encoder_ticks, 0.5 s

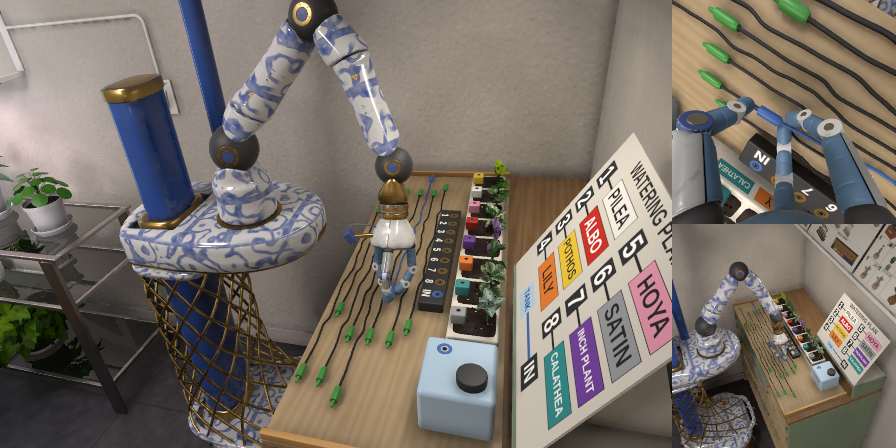R joints -12 35 -23 123 -15 23 -82, 435 -135 40, 0 -33 -95, 2 95 -33, 28, tips 0 -46 147, 9 5 147, -9 5 147. Torso joints 583. Base. Camera 622 -910 661, -31 81 -50, 95 29 -11
1912,2444,1781,3446,1879,2308,1110,28,0,-46,147,9,5,147,-9,5,147,583,0,0,2048

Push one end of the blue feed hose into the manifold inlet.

1574,2600,1563,3433,1778,2371,1381,28,0,-46,147,9,6,147,-9,6,147,583,0,0,2048
